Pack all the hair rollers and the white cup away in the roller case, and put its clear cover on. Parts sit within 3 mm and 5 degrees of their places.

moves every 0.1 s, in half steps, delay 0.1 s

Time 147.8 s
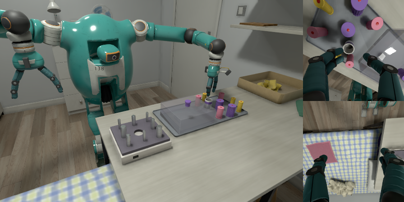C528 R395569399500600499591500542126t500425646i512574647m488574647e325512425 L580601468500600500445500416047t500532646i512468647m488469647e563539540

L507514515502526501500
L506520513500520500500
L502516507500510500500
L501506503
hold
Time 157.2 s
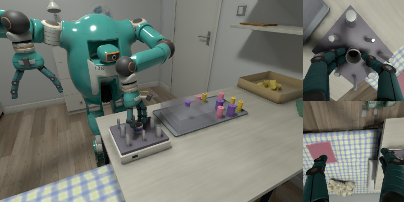C528 R395569399500600499591500542126t500425646i512574647m488574647e325512425 L487604399517598493460501408039t500528646i512472647m488472646e517544466

L590468529501508503500t500501500i500499500e568492542
L600488536501508503500
L600498541502508501500
L600500547502508501500
L595502550501506503500
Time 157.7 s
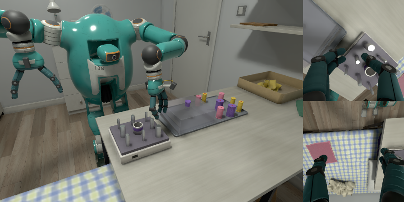C528 R395569399500600499591500542126t500425646i512574647m488574647e325512425 L511597407515599493454500411038t500528645i512473647m488473646e536541478

L597502550501506503500m500499500
L597500550502508501500
L597502550502508501500
L597504548502506501500
L598504547500506500500
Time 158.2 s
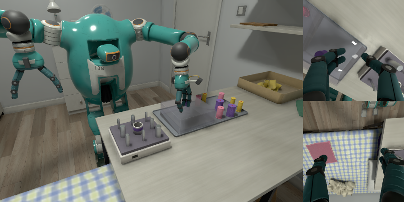C528 R395569399500600499591500542126t500425646i512574647m488574647e325512425 L538597421512599493448500415039t500528645i512473647m488473646e551540497

L598506547499508502500
L595508548501508503500
L600510547502506501500
L597512544502506501500
L594520545502508501500
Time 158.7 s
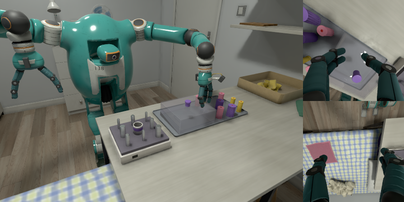C528 R395569399500600499591500542126t500425646i512574647m488574647e325512425 L565599434510599492442500418039t500528645i512473647m488472646e559537513

L589528541500508500500
L570528534500506500500
L549522524500504500500
L526512512
hold
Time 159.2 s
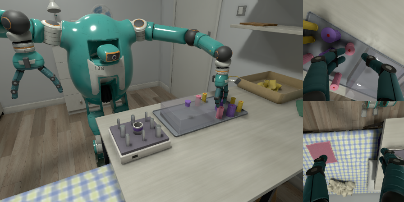C528 R395569399500600499591500542126t500425646i512574647m488574647e325512425 L586605444509599492437500422039t500528645i512473647m488472646e560539520

hold
hold
L500516500502500501500
L503530499
L502536501
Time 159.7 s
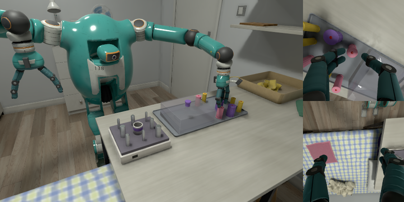C528 R395569399500600499591500542126t500425646i512574647m488574647e325512425 L588607444509599493437500422039t500528645i512473647m488472646e560539519

L502532501t500496500i500504500m500504500
L502520501t500495500i500505500
Li500505500m500505500
L500502500t500495500i500505500m500504500
Lt500495500i500505500m500504500
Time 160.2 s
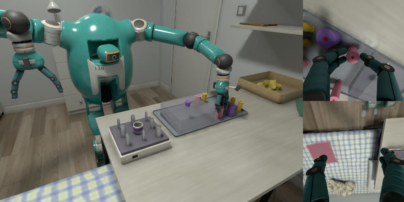C528 R395569399500600499591500542126t500425646i512574647m488574647e325512425 L588614444509599493437500422030t500524645i512477646m488476646e560543518

Lt500495500i500505500m500504500
Lt500499500i500501500m500500501
L498496499t500496498i500503499m500503499
L496478499t500492497i500506498m500506498
L495454496501502498500t500489496i500509497m500509497
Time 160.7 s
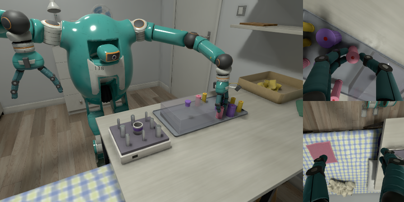C528 R395569399500600499591500542126t500425646i512574647m488574647e325512425 L588614444509599493437500422026t500521646i512479647m488478647e560543518

L485426488501506498500
L468412478503510499500i500509497
L449420464503512499500
L432436454501514498500
L420458450501512498500
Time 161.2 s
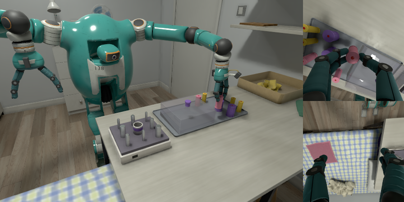C528 R395569399500600499591500542126t500425646i512574647m488574647e325512425 L581595439510599494432502427023t500520645i512480646m488479646e560535516

L412474449502510501500
L409484447501510503500
L407490445499508502500
L407494445499508502500
L405494444499508502500
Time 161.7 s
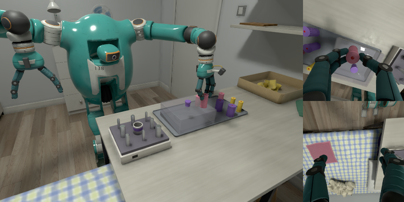C528 R395569399500600499591500542126t500425646i512574647m488574647e325512425 L557587425509599493425502434023t500520645i512480646m488479646e555533504

L407494445499508502500
L407496447499508502500
L409498447499508502500
L407500445499508502500
L407500445500510500500
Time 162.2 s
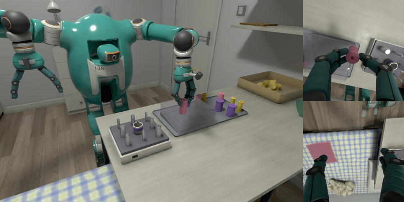C528 R395569399500600499591500542126t500425646i512574647m488574647e325512425 L531586410507599492420501440023t500520645i512480646m488479646e545534487

L405500444500510500500
L407502445497508501500
L407502445497508501500
L407502445500508500500
L407504445500510500500
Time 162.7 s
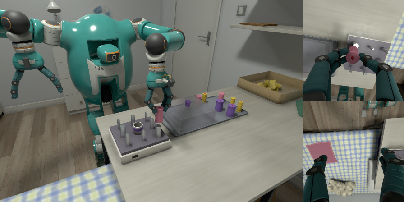C528 R395569399500600499591500542126t500425646i512574647m488574647e325512425 L505587394506599491415500447023t500520645i512480646m488479646e526534470

L407506447499510502500
L410504448497508501500
L429504457498506499500
L452504469500506500500
L474502484
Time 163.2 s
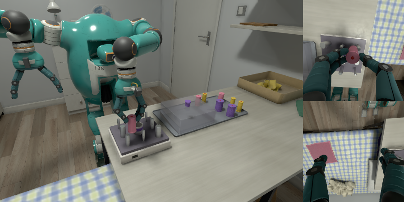C528 R395569399500600499591500542126t500425646i512574647m488574647e325512425 L481588380505599491411500454023t500520645i512480646m488479646e498531458

L493500495498500499500
hold
hold
hold
hold
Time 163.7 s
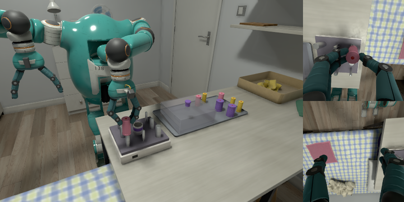C528 R395569399500600499591500542126t500425646i512574647m488574647e325512425 L478588378505599490411500455023t500520645i512480646m488479646e492531457

L501508498503500499500
L503518499
L500526500
L500534500
L500542500
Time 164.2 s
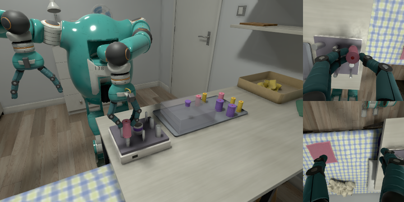C528 R395569399500600499591500542126t500425646i512574647m488574647e325512425 L478591378505599491411501455023t500520645i512480646m488479646e490532457

L501546498
L500538500
L500526500
L500514500
hold
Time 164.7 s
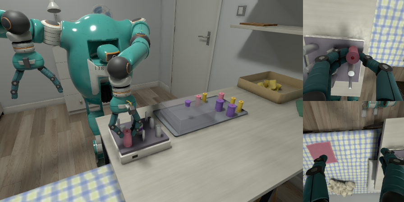C528 R395569399500600499591500542126t500425646i512574647m488574647e325512425 L478602378505599491411501455023t500520645i512480646m488479646e487537457

hold
hold
L500500500t500495499i500504499m500504499
Lt500500501i500500501m500500501
L503498499t500501500i500498500m500498500
L501494498t500502500i500497500m500497500
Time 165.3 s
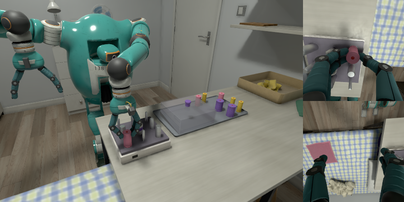C528 R395569399500600499591500542126t500425646i512574647m488574647e325512425 L478602378505599491411501455025t500521646i512480647m488479647e487537457

L500478500t500503499i500496499m500496499
L499458502t500499500i500501500m500501500
L506434507500498500500t500505500i500496500m500497500
L513420516500494500500m500497500
L531440533501488503500i500496500
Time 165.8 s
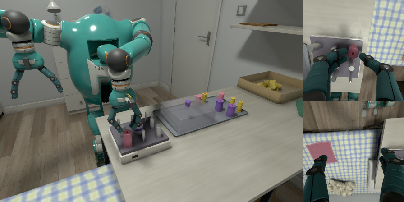C528 R395569399500600499591500542126t500425646i512574647m488574647e325512425 L478593379506599491411501455030t500523645i512477646m488476646e491533457

L548472549501484503500e603506527
L558490562501480503500t500501500
L564494570501478504500
L568498576501476504500
L571500579503474503500
